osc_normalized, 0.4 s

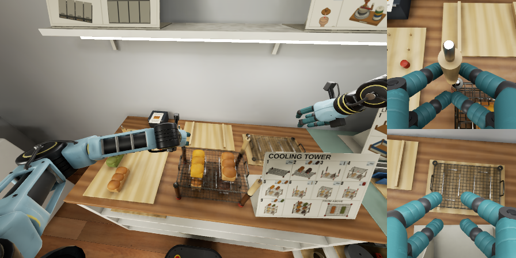R 562 -383 1189, 53 4 -85, 8 -100 0, 20, tips 18 -18 131, 19 18 131, -19 18 131, -19 -18 131. L 520 111 1073, 64 1 -77, 0 -100 -1, 14, tips 19 14 130, 19 -16 131, -19 -6 128, -19 6 127. Base. Head 6 44. Camera 136 7 1514, 71 8 -70, 10 -99 0

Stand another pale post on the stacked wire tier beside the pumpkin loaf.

[0.000, 0.000, 0.000, 0.000, 0.000, 0.000, 0.64, 0.000, 0.000, 0.000, 0.000, 0.000, 0.000, 0.000, 0.000, 0.000, 0.000, 0.000, 0.000, -0.022, -0.049, -0.014, 0.017, 0.002, 0.000, 0.99, 0.000, 0.000, 0.000, 0.000, 0.000, 0.000, 0.000, 0.000, 0.000, 0.000, 0.000, 0.000, 0.000, 0.000, 0.000, 0.000, 0.000]
